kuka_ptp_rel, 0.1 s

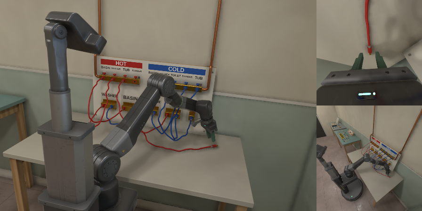R joints 28 58 53 -12 50 33, 660 -437 871, 21 -29 -93, 82 57 0, 36. Torso joints 397. Base. Camera -701 -380 1531, 92 19 -34, 23 -97 6

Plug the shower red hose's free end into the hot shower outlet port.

PTP_REL {A1 0.00, A2 0.19, A3 -0.34, A4 0.03, A5 0.15, A6 -0.05}
